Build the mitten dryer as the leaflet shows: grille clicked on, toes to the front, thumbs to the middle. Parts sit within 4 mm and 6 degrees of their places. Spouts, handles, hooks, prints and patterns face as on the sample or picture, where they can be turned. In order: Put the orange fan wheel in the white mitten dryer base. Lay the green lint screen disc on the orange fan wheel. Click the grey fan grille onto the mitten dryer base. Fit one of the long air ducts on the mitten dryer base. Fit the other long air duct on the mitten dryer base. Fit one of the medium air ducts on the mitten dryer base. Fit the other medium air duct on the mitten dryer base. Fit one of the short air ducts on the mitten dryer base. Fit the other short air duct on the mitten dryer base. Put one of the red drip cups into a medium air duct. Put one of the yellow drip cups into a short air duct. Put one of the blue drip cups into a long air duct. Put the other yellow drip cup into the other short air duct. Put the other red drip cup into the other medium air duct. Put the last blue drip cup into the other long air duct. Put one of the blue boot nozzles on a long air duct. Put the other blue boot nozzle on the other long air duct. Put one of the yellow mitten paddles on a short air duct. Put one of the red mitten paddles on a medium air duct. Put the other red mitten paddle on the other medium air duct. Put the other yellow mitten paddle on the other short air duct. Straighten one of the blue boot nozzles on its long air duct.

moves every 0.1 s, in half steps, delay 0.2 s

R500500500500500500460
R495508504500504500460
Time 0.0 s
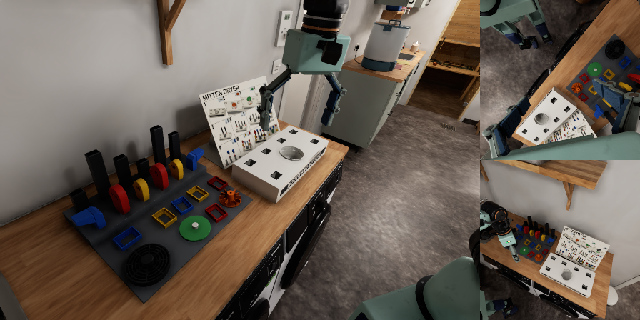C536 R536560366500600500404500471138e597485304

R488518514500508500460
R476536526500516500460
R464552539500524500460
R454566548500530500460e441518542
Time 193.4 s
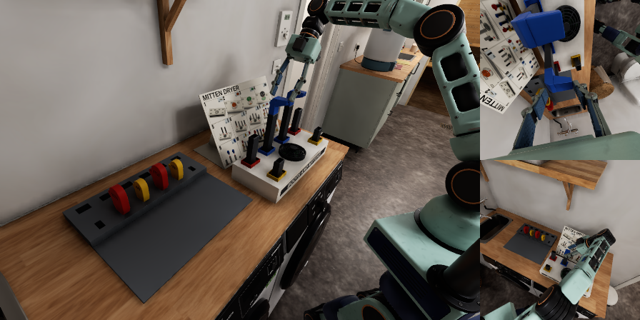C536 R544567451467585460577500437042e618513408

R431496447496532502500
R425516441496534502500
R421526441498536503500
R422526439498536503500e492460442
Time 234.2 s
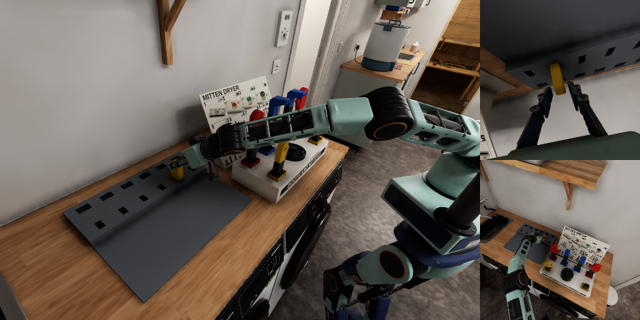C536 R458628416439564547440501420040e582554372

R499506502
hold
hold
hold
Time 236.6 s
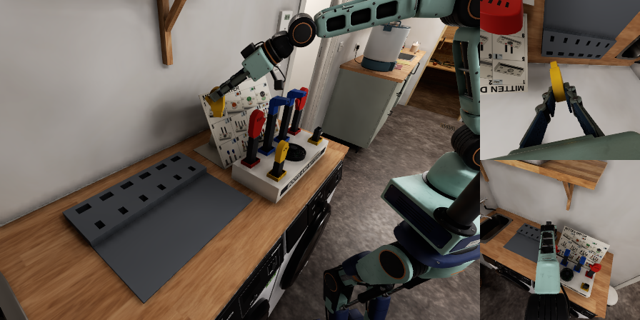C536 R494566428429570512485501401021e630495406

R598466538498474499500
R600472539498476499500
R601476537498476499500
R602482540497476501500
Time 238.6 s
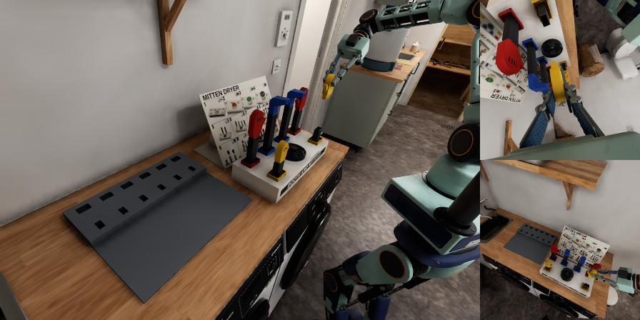C536 R593572478451564441577499436021e671506446

R508592507
R503568502
R502544501502500501500
R500520500
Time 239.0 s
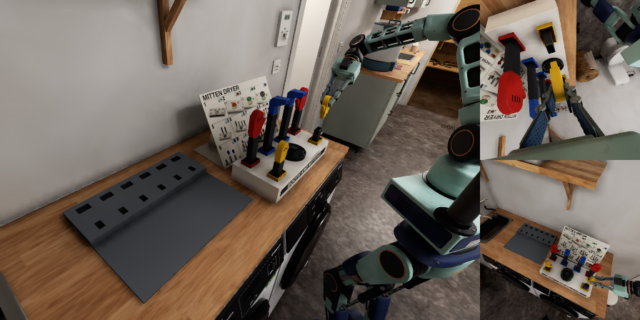C536 R595590480453564439578499438021e672513454

R500506500
R500500500
hold
hold
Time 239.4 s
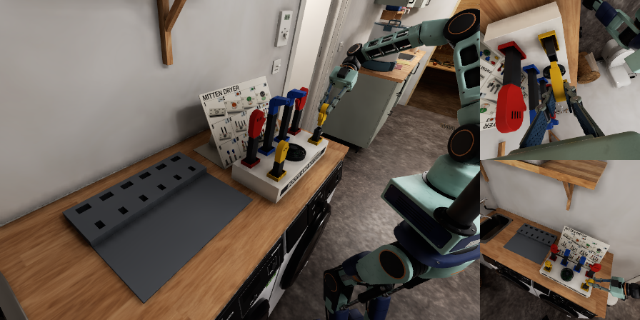C536 R596594480453564440578500438021e672514454

R500508500
R498516499
R498518499
R500518500
R500518500
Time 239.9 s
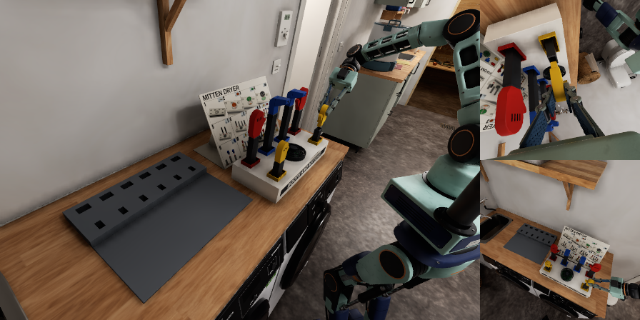C536 R595597480453564439578500438021e672515455

R500520500
R500520500
R500522500
R500518500
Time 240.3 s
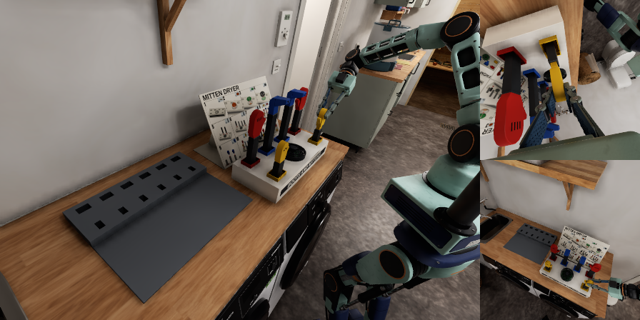C536 R595601480452564440578500438021e672517457

hold
R500506500
hold
R500506500
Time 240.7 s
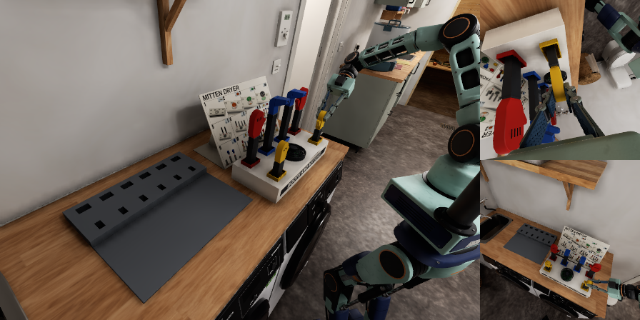C536 R595602480452564439578500438021e672517457

R500516500503500499500
R500524500503502499500
R500520500
R499516502
R499510502
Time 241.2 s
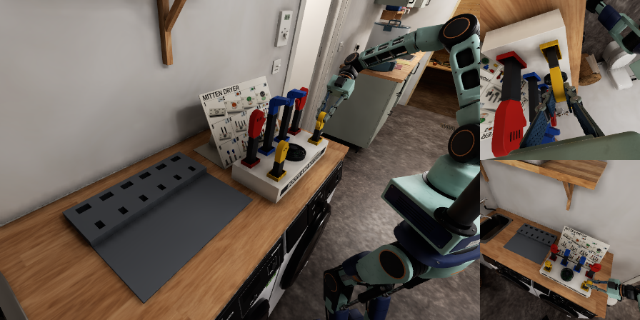C536 R595604480452564440578500438021e672518457

R499504502501500498512
R500502500
R500500500
hold
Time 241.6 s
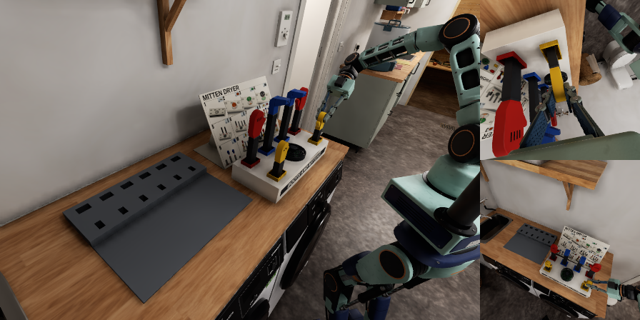C536 R595604480452564440578500438026e672518457

hold
hold
R504486505
R507470511
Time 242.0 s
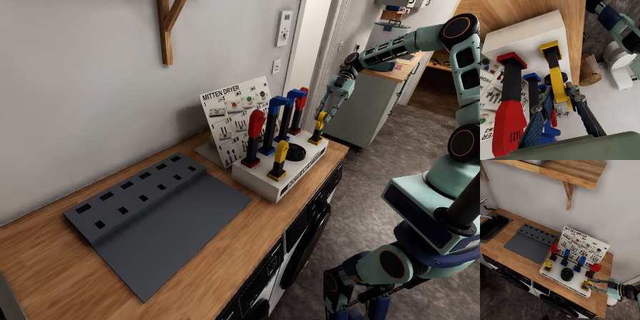C536 R595604480452565440578500438033e672517457

R513454517
R517442519500500500540
R523432520500500500540
R529426514500500500540
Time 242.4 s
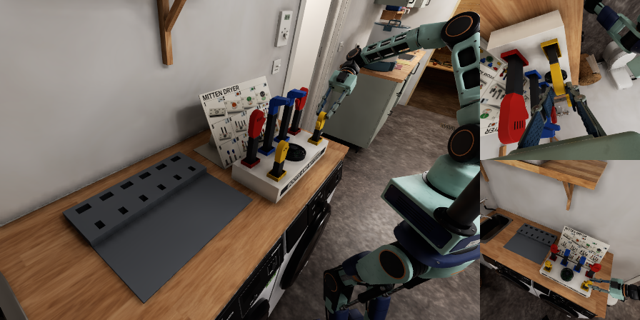C536 R597596482452565441578500437033e673515455

R533422507500500500540
R536416502500500500540
R537420500499500502540
R534428501497500501540
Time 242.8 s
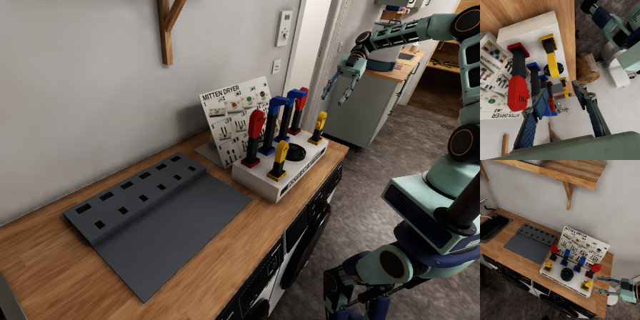C536 R604580485452565441578500437074e675509450

R527446502498500499540
R516464500498498499529
R507482500
hold
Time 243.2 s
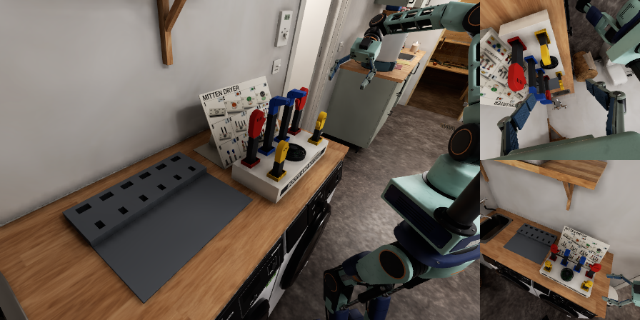C536 R611566485452565441578500437130e677506446

R500500500499500502500
R500500500
R498500499500500500460
R485500494501500498460
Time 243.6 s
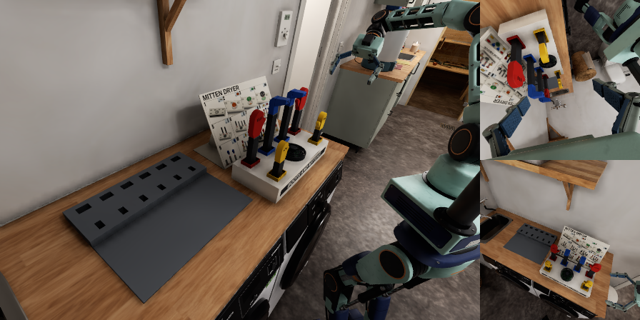C536 R611564485452565441578500437138e677506446

R468498484504500498460
R444496473507500495460
R425494462508500493463
R410492456509500492500
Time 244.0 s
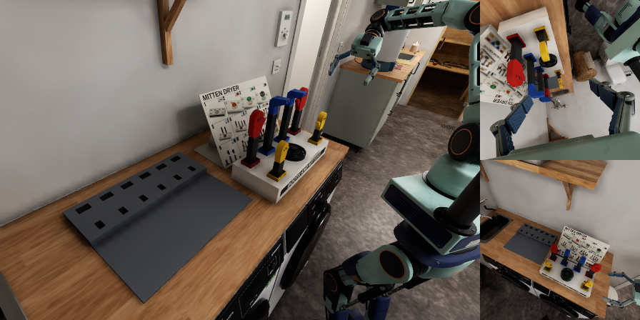C536 R607564483453566442578500437115e674504444

R402490453511500493500
R403490452511500493500
R402492451511500493500
R400492450511500493500
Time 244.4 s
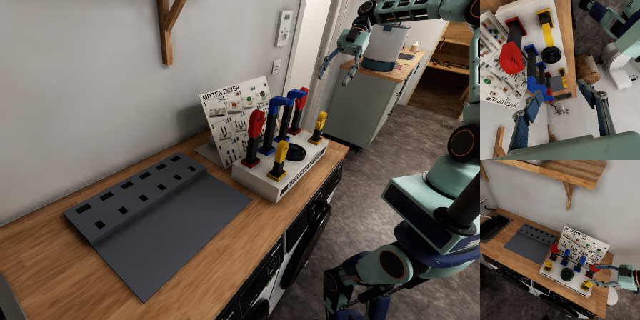C536 R587562474458573447578500438085e665500439

R399490451511500493500
R401490452511500493500
R403494452511500493500
R411506454508500493500
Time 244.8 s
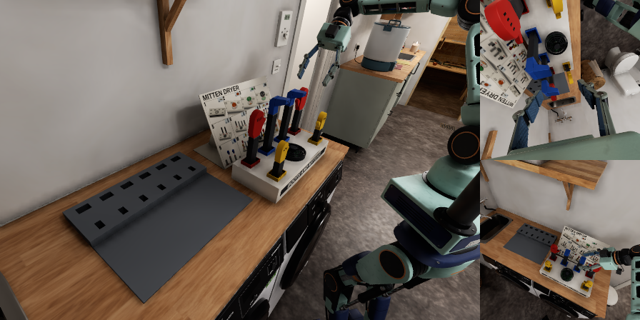C536 R565560463463580453579500438085e653500436

R426520460507500495500
R453530473
R477530484
R494518494500502500500
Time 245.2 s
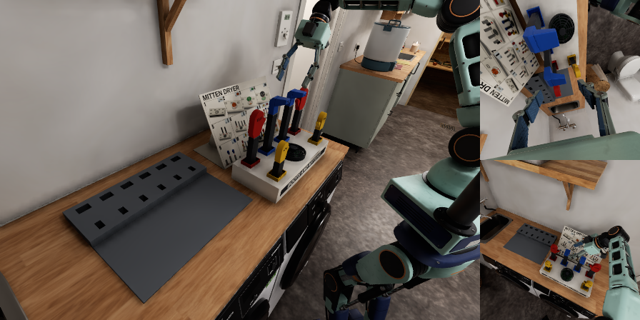C536 R547563454468585458579499439085e643503436

hold
hold
hold
R498514499
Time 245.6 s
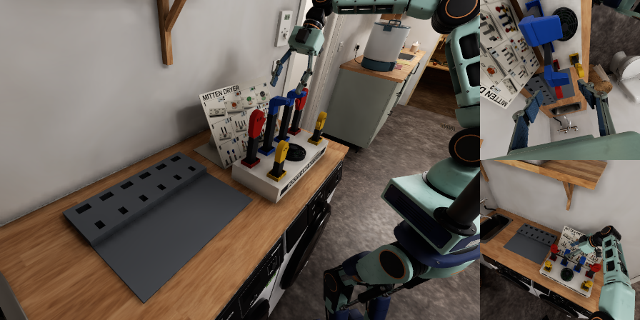C536 R545566452468585458578499438085e642503435

R496528495
R493538492
R493542489
R493540492
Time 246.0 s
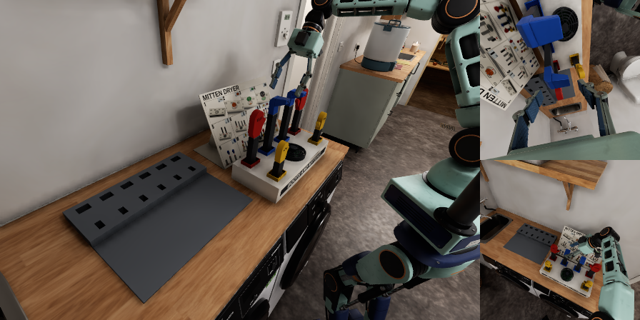C536 R545570452468585458578499438085e642503436

R494534494
R496526495
R498514496
R499506497
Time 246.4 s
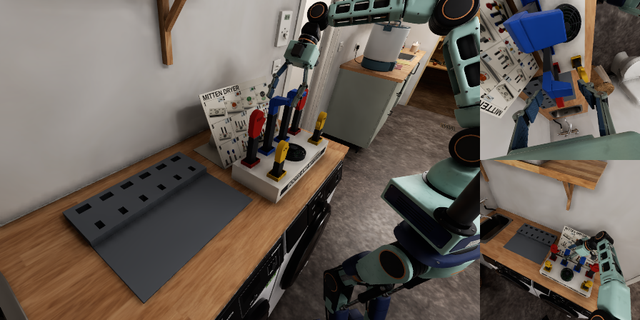C536 R543578450468585458578499438085e641504437

hold
hold
R500500500500500500471
hold
hold
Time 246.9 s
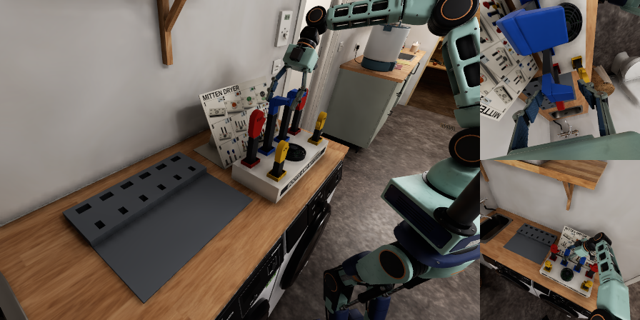C536 R543579450468585458578499438084e641504437

hold
hold
hold
hold
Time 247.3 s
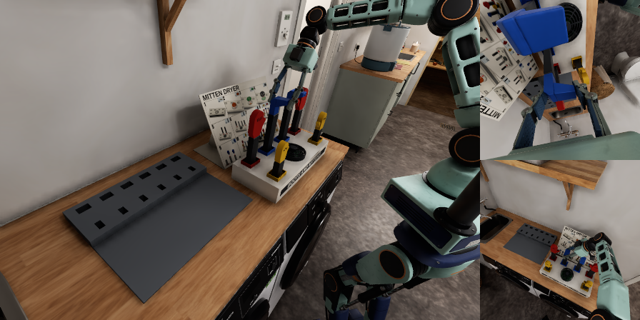C536 R543579450468585458578499438061e641504437

hold
R500504500
R500506500
R500508500
hold
R500504500
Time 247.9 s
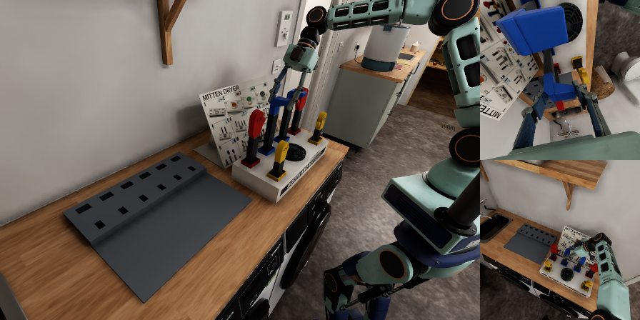C536 R543579450467585459579500438061e641504437

R500500500501500498524
hold
hold
hold
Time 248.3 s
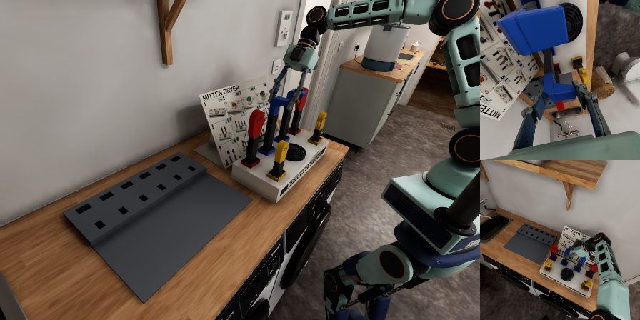C536 R543579449468585459579500438069e641504437

hold
hold
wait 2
R502486504
R505470507
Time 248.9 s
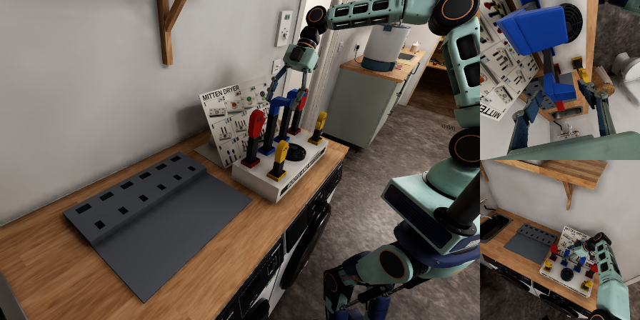C536 R543579450468585459579500438085e641504437

R508454509
R512442511500500500540
R517430510500500500540
R523426504500500500540
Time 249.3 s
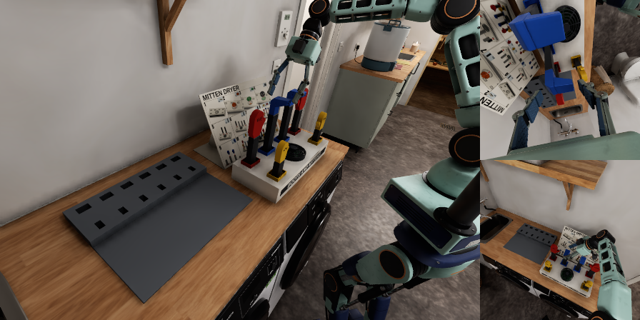C536 R545570452468585459578500438088e642503435

R526422499500500500539
R528418495
R529422494
R528432495
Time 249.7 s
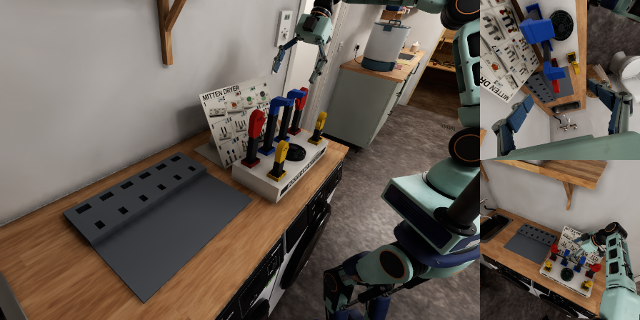C536 R550553452467585460578500438138e646499431

R521448496
R513466498
R505484499
hold
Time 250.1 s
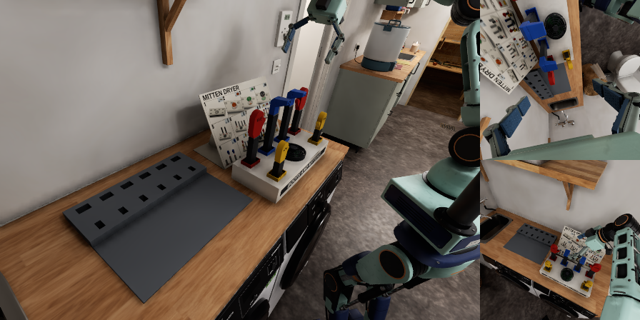C536 R555541451467585459578500438138e648497429

R500500500
hold
hold
hold
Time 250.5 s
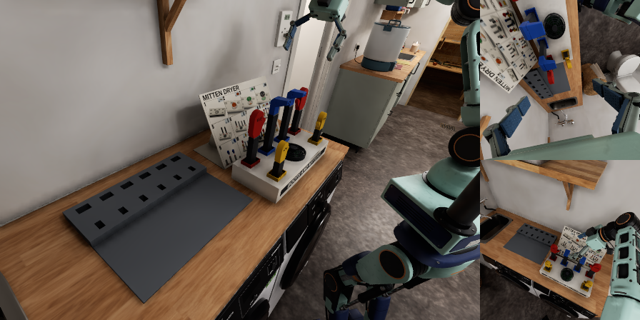C536 R555540451468585459578500438138e648497429

hold
hold
hold
hold
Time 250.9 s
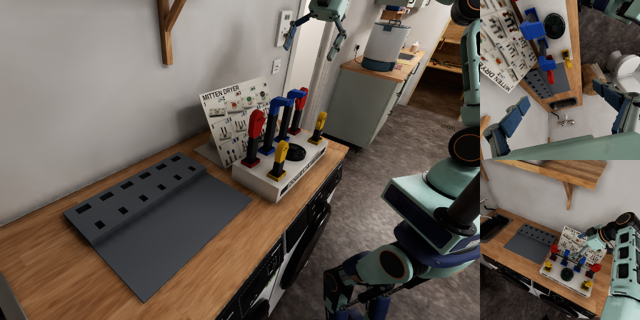C536 R555540451468585459578500438138e648497429

hold
hold
hold
hold
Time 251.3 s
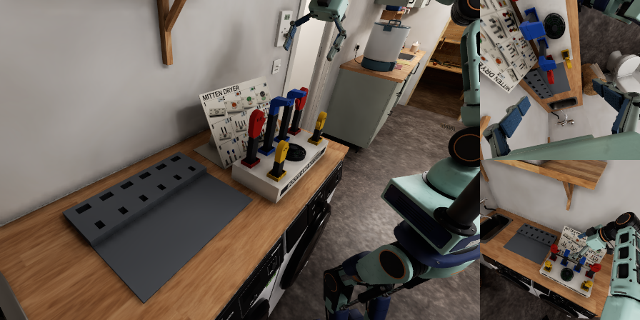C536 R555540451468585459578500438138e648497429

done
